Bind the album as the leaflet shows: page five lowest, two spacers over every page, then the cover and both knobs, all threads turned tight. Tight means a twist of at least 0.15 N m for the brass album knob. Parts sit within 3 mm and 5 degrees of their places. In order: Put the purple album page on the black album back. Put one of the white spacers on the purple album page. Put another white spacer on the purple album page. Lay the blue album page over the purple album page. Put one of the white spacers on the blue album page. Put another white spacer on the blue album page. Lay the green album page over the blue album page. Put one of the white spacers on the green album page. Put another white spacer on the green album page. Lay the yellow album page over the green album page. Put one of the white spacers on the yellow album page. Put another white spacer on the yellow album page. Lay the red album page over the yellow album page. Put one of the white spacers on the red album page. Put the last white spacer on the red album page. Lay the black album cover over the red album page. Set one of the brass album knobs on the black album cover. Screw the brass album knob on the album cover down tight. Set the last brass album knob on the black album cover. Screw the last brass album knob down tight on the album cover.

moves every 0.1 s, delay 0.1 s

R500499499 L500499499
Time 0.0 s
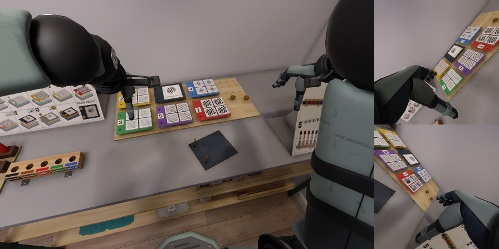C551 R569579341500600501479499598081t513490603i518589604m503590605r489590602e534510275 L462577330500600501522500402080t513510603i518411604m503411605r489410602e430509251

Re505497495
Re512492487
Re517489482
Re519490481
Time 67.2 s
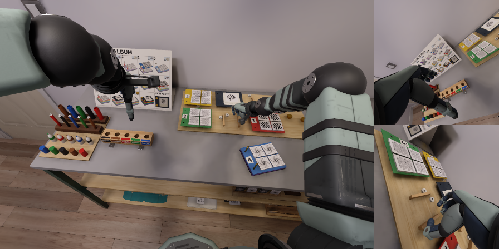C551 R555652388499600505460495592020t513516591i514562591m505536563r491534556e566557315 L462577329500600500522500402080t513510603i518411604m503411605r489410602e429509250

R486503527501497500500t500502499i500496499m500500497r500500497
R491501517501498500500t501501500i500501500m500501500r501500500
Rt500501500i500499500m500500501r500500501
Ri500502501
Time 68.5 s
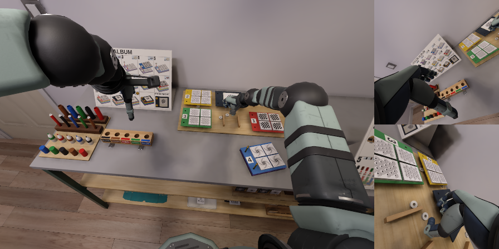C551 R551655399498600506458494590019t513517591i514561592m505536562r491534555e564567318 L462577329500600500522500402080t513510603i518411604m503411605r489410602e430509251

R501518498
R500514499
R499509499
R499506498
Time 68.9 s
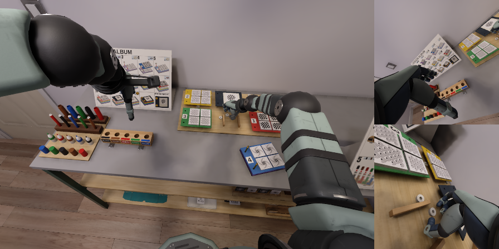C552 R551662398497600506458493590019t513517591i514561592m505536562r491534555e564574318 L462577329500600500522500402080t513510603i518411604m503411605r489410602e429509250

R499503498
Rt501500500
hold
hold
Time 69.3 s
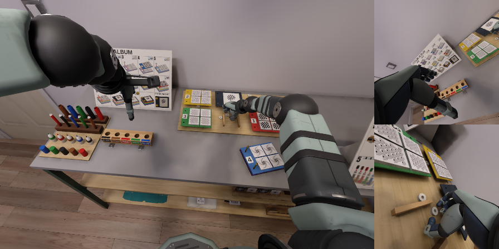C551 R551663399497600507458493590018t513518590i514561592m505536562r491534555e564575318 L462577329500600500522500402080t513510603i518411604m503411605r489410602e429509251

Rt501503501i500496500
Rt501506501i500495500
Rt501510501i500495500
Ri501495500
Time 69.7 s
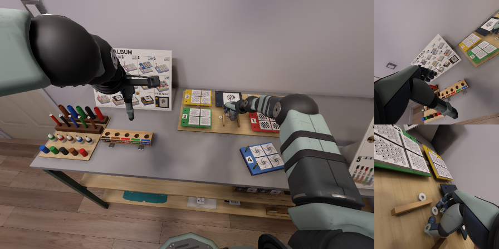C551 R551663399497600506458493590011t514522590i514557592m505536562r491534555e564575318 L462577330500600500522500402080t513510603i518411604m503411605r489410602e430509251

Rt501501501i501495500
hold
Rt500495500i500499499
Rt500499499i500498498m500500499r500500499
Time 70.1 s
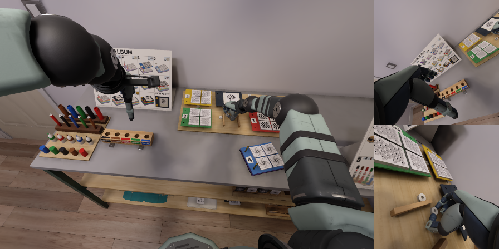C551 R551663399497600507458493590007t514525590i515553592m505536562r491534555e564575318 L462577329500600500522500402080t513510603i518411604m503411605r489410602e430509251

Rt500500499i500497498m500500497r500500497
Rt500501500i500496499
Rt501501501m500500497r500500498
Rt501502501m500500497r500500498
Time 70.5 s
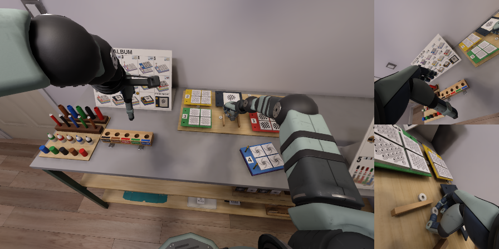C551 R551663399497600507458493590006t514525589i515551591m505536559r491534553e564575318 L462577329500600500522500402080t513510603i518411604m503411605r489410602e430509251

R499500498i501496499r500500498
Rt501502500m500500497r500500498
Rr500500498
Rr500499499
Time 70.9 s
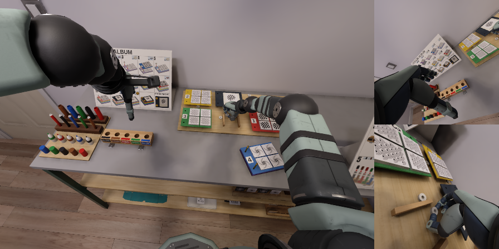C551 R551663399497600507458493590005t514526589i515551591m505537555r491534550e564575318 L462577329500600500522500402080t513510603i518411604m503411605r489410602e429509251

hold
hold
Rr500499499
hold
Rt500501500r500499500
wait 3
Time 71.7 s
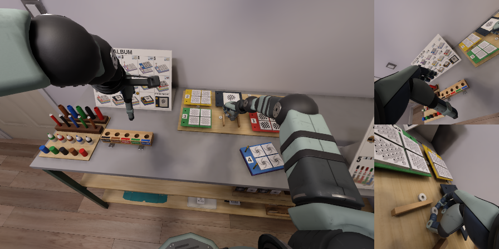C551 R551663399497600507458493590005t514526589i516551591m505536555r491532549e564575318 L462577329500600500522500402080t513510603i518411604m503411605r489410602e430509251

hold
R499496498
R499491498
R499484499
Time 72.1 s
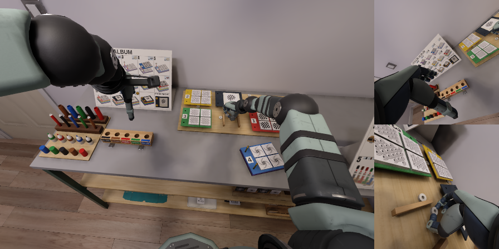C551 R551662398497600506458493590005t514525590i516551591m505536555r491532549e564573318 L462577329500600500522500402080t513510603i518411604m503411605r489410602e429509251

R500479497
R502477487500502499500
R505478474499503499500
R507483461499504500500
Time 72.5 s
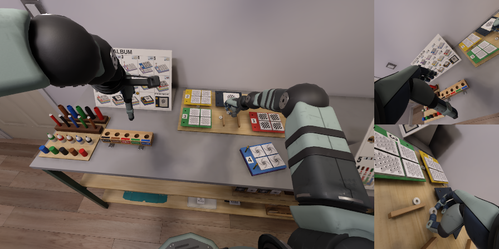C552 R552654395498600506459493591005t514525590i516550591m505536555r491532549e565559316 L462577329500600500522500402080t513510603i518411604m503411605r489410602e429509250

R509488452499506500500e512462486
R510491448498506499500
R511492447497506499500
R510493447498506499500
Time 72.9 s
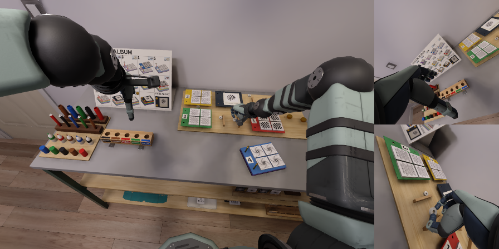C551 R557649374499600505467495594005t514525590i516550591m505536555r491532549e570543309 L462577329500600500522500402080t513510603i518411604m503411605r489410602e429509251

R510493448498506500500
R509495451498506500500
R508496456498505499500
R507497464498504499500
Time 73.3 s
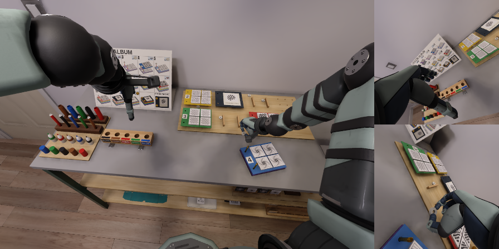C551 R562647352500600502476498597005t514525590i516550591m505536555r491532549e575534302 L462577329500600500522500402080t513510603i518411604m503411605r489410602e429509251

R505499474
R502500485
hold
R499499499
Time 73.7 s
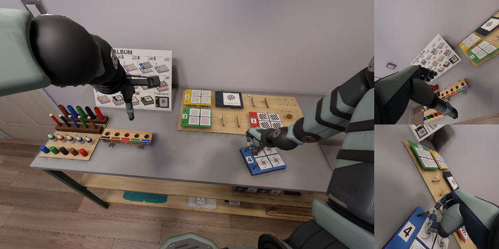C551 R564647343500600501479499598005t514525590i516550591m505536555r491532549e577533300 L462577330500600500522500402080t513510603i518411604m503411605r489410602e429509251

hold
R499499499500501500500
hold
R498499499496500499500
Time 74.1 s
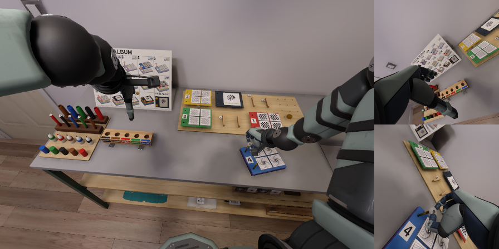C551 R564646343500600501479499598005t514525590i516550591m505536555r491532549e577533300 L462577330500600500522500402080t513510603i518411604m503411605r489410602e429509251

R497500500490499496500
R497501500489500496500
R498502499494500498500
R499504499
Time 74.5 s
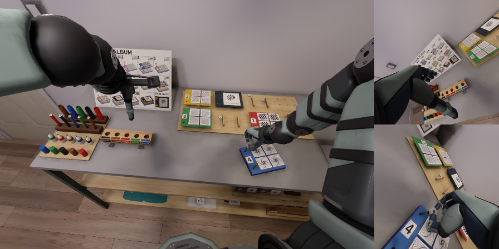C551 R563647343504599489479512597005t514525590i516550591m505536555r491532549e570531301 L462577330500600500522500402080t513510603i518411604m503411605r489410602e430509251

R500506498
R501507499
R500507499
R499506499
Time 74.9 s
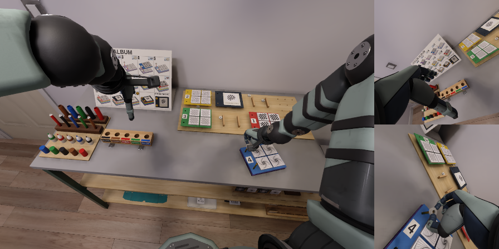C551 R563650343504599488479512597006t514525590i516550591m505536555r491532549e570534303 L462577329500600500522500402080t513510603i518411604m503411605r489410602e429509251

R499505499
R499504499
hold
hold
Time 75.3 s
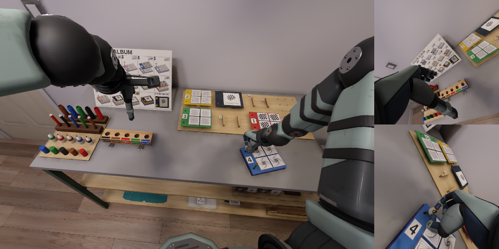C551 R563653343505599488479512597005t514525590i516550591m505536555r491532549e571535304 L462577329500600500522500402080t513510603i518411604m503411605r489410602e429509251

hold
R499505499500500499500
R500512499
R500514499
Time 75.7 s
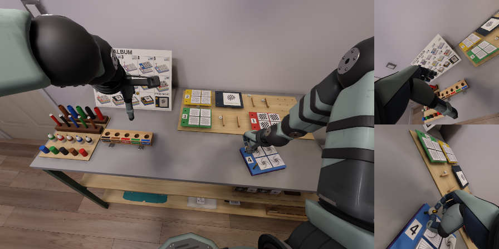C551 R563655343505599488479513597005t514525590i516550591m505536555r491532549e570538306 L462577330500600500522500402080t513510603i518411604m503411605r489410602e430509251

R500513499
R500510499
R499506499
R499503499
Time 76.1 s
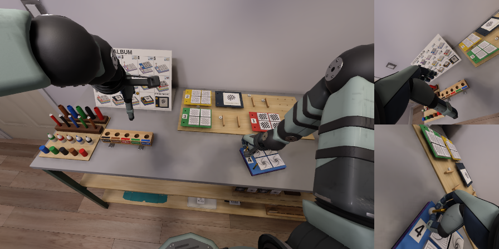C551 R563660343505599488479513597005t514525590i516550591m505536555r491532549e571542308 L462577329500600500522500402080t513510603i518411604m503411605r489410602e429509251

hold
hold
hold
hold
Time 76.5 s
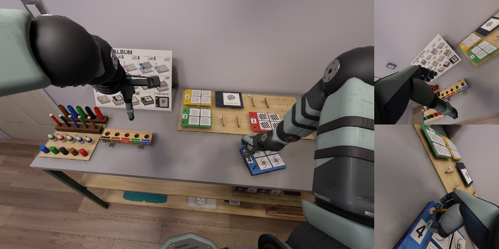C551 R563660343505599488479512597005t514525590i516550591m505536555r491532549e571542309 L462577330500600500522500402080t513510603i518411604m503411605r489410602e429509251

Rt500501500i500499500
Rt500499500i500500501
Ri500501500
hold
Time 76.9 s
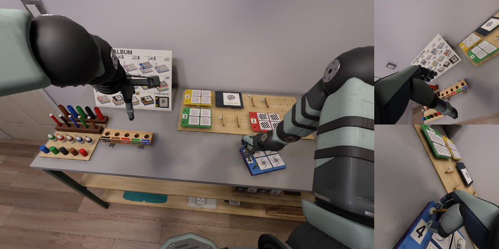C551 R563660343505599488479512597006t514525590i516550592m505536555r491532549e571542309 L462577330500600500522500402080t513510603i518411604m503411605r489410602e429509251

Rt500498500i500502499
Rt500498500i500503500
Rt499494500i499507500m500500501r500500501
Rt500496501i499509501m500500504r500501503
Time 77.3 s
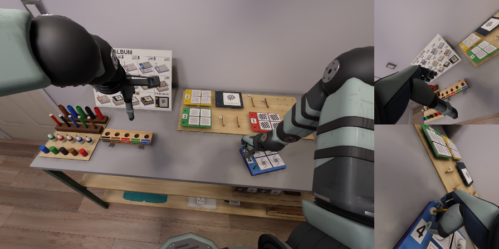C551 R563661343505599488479513597011t514522590i516553591m505536555r491532550e571542309 L462577330500600500522500402080t513510603i518411604m503411605r489410602e429509251

Ri498509501m500500505r500501504
Ri498507501m500500505r500501504
Rt500501500r500501503
Rm500500502
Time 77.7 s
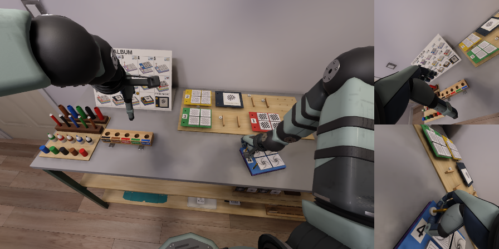C551 R563660343505599489479512597016t514520591i514561591m505536562r491534555e571542309 L462577330500600500522500402080t513510603i518411604m503411605r489410602e430509251

hold
Ri499502501
Rt500499500i499503501
R499491499t500497500i499504501
R499478499
R497468504501501499500i500499500
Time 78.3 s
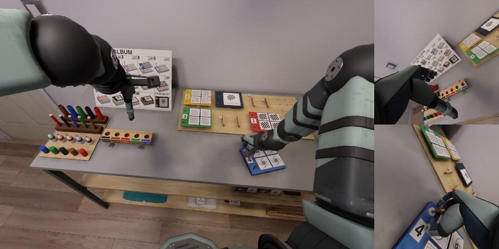C552 R563656343505599488479512597020t514518591i513564592m505536562r491534555e570538306 L462577329500600500522500402080t513510603i518411604m503411605r489410602e429509251

R494465512501503499500i500497500
R489476524502504498500
R484493539504506497500
R481505547505508497500
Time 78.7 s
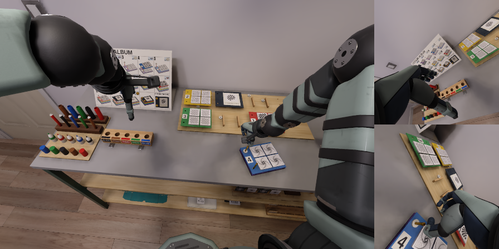C551 R559646355507599492486509599019t514517591i514562592m505536562r491534555e562533306 L462576330500600501522501402080t513510603i518411604m503411605r489410602e430509251

R480509549506509497500
R480509548507508497500
R480508546507508497500
R481507543506508497500
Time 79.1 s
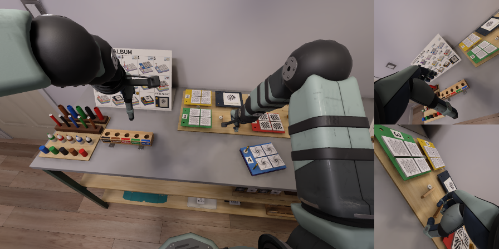C552 R550651376511599500499501600019t514517591i514562592m505536562r491534555e550544312 L462577329500600500522500402080t513510603i518411604m503411605r489410602e430509250

R482507541505507497500
R485506535504505498500
R489505527503504499500
R494503516502502499500
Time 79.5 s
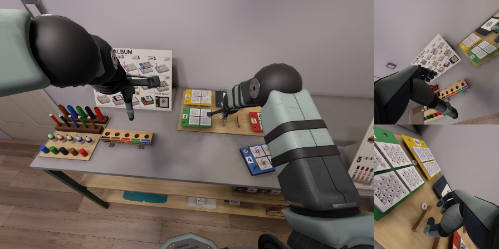C552 R543654392513599504508495600019t514517591i514562592m505536562r491534555e542557316 L462577329500600500522500402080t513510603i518411604m503411605r489410602e430509250

R498500505
hold
R500498499501500500500
R500499499
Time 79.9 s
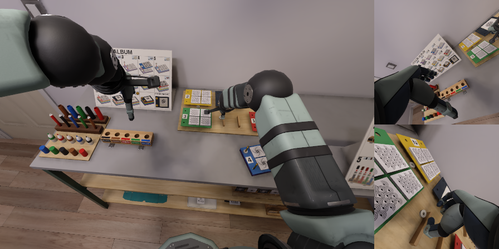C551 R543654394514599505508494599019t514517591i514562592m505536562r491534555e541558317 L462577329500600500522500402080t513510603i518411604m503411605r489410602e430509251

R500505499
R499514498501500500500
R499518498
R500516498
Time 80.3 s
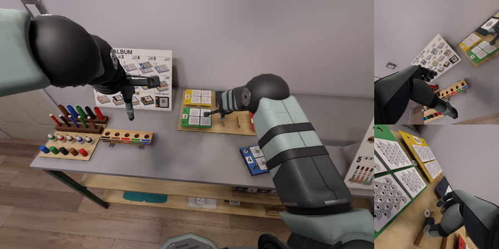C551 R542659394514599506508493599019t514517591i514562592m505536562r491534555e541562317 L462577329500600500522500402080t513510603i518411604m503411605r489410602e430509250

R500511498
R500508499
R500505499t500501500
R500502498
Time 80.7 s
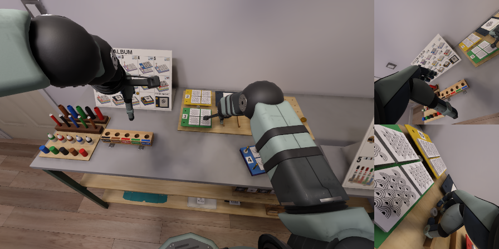C551 R542663394514599506508493599019t514517590i514562592m505536562r491534555e541566318 L462577329500600501522500402080t513510603i518411604m503411605r489410602e430509251

hold
hold
Rt500502501i500498500
Rt501505501i501494500
Rt501508501
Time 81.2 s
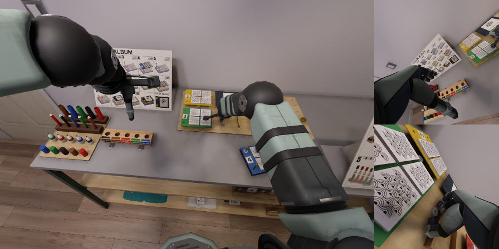C551 R542663394514599506508493599017t513518590i514559592m505536562r491534555e541566318 L462577330500600500522500402080t513510603i518411604m503411605r489410602e430509251

Rt501509500i501495500
Rt501507500i501495500
Rt500497500i500498499
Rt500498499i500496498m500500498r500500498
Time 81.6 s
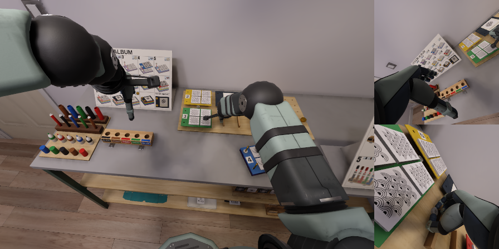C551 R542663394514599506508493599007t514525590i515554592m505536562r491534555e541566318 L462577330500600500522500402080t513510603i518411604m503411605r489410602e430509251

Rt500499499m500500497
Ri501496499r500500497
Rt501501501m500500497
Rt501502501r500500498
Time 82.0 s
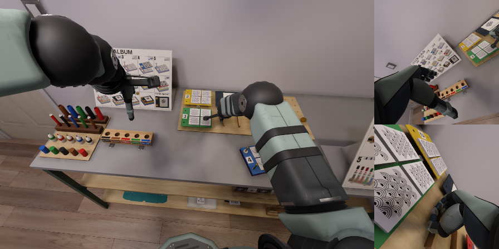C551 R542663394514599506508493599006t514525589i515551590m505536559r491534552e541566318 L462577329500600500522500402080t513510603i518411604m503411605r489410602e430509251

Ri500497499m500500497r500500498
Rt500502500r500500498
Ri500496499m500500498r500499499
hold
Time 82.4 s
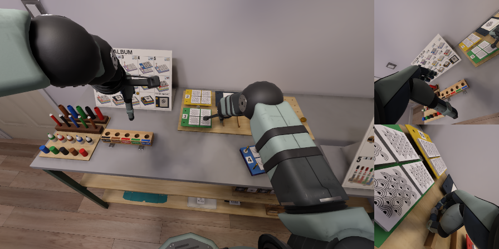C551 R542663394514599506508493599006t514525590i515551591m505536555r491533550e541566318 L462577329500600500522500402080t513510603i518411604m503411605r489410602e430509251

hold
Rr500499499
hold
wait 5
R500497499
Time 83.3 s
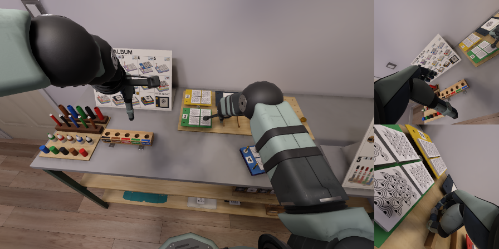C551 R542663394514599506508493599005t514525590i515551591m505536555r491532549e541566318 L462577329500600500522500402080t513510603i518411604m503411605r489410602e430509251

R500492499
R500486499
R501481497
R504478490500498501500
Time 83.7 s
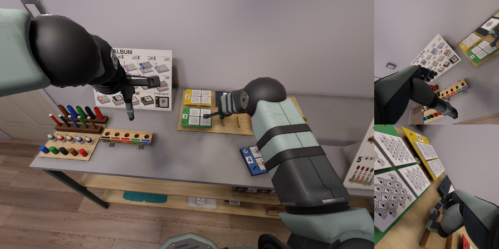C552 R543658393514599506508493599006t514525590i515550591m505536555r491532549e541561317 L462577329500600500522500402080t513510603i518411604m503411605r489410602e430509250

R507477481499496501500
R511482468499493501500
R515489457499491502500
R517492453498490503500
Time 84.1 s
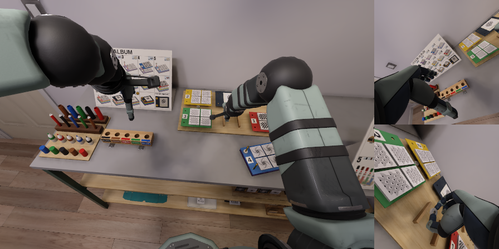C551 R548650381512599506498494600006t514525590i515550591m505536555r491532549e548546313 L462577329500600500522500402080t513510603i518411604m503411605r489410602e430509250

R517492453498489503500
R517492452498488503500
R517493452498488503500
R517495452498488503500
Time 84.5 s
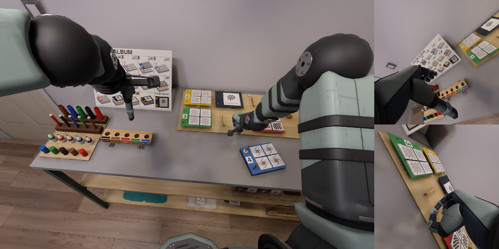C551 R555648360507600505481496598006t514525590i515550591m505536555r491532549e560536307 L462577329500600500522500402080t513510603i518411604m503411605r489410602e430509251

R517496452497488502500
R517498452497488502500
R516499453498488503500
R515499457499490502500
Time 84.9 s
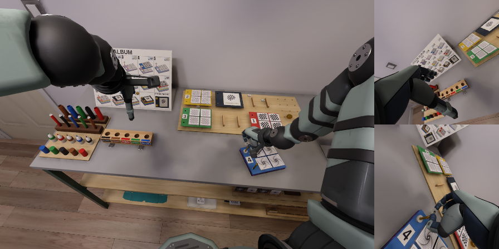C551 R563647339502600502464499593006t514525590i515550591m505536555r491532549e576533300 L462577329500600500522500402080t513510603i518411604m503411605r489410602e429509251

R513499461499491501500
R510499468499493501500
R507499476499495501500
R504499487
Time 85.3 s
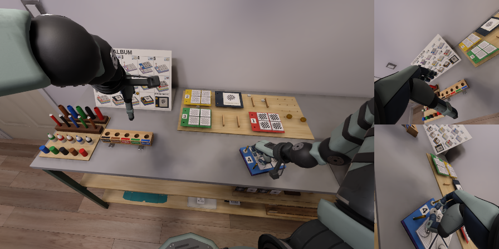C551 R568647325500600501454499589006t514525590i515550591m505536555r491532549e586533295 L462577330500600500522500402080t513510603i518411604m503411605r489410602e429509251

R501499496
hold
hold
R497500497497500493500
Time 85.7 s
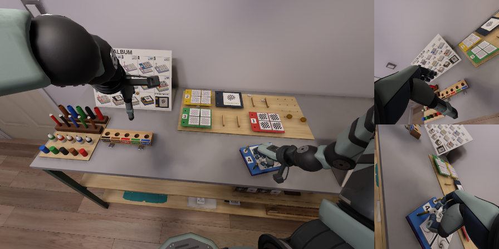C551 R568647324500600501453499589006t514525590i515550591m505536555r491532549e587533294 L462577330500600500522500402080t513510603i518411604m503411605r489410602e429509251

R494501496494501488500e465488512
R494502497496501491500
R497503499
R500505499
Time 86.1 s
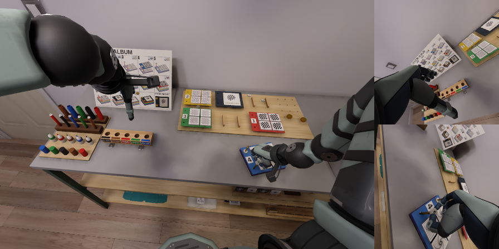C551 R567648323512599495455510589006t514525590i515550591m505536555r491532549e578530297 L462577330500600500522500402080t513510603i518411604m503411605r489410602e430509251

R502507499
R501507499
R499506499
R499506499
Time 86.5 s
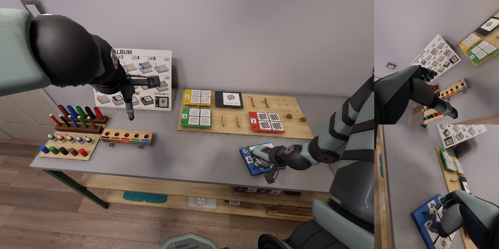C551 R567651323512599495455510589006t514525590i515550591m505536555r491532549e579533299 L462577330500600500522500402080t513510603i518411604m503411605r489410602e429509251

R499505499
R499503499
hold
hold
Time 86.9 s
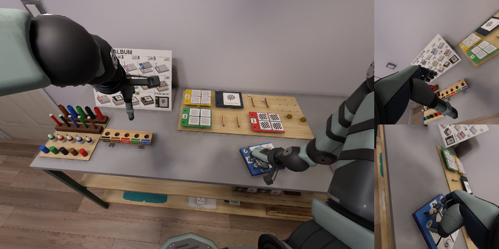C551 R567653324512599496455509589006t514525590i515550591m505536555r491532549e579535300 L462577330500600500522500402080t513510603i518411604m503411605r489410602e429509251

hold
R499505499500499499500
R499511499
R500513499
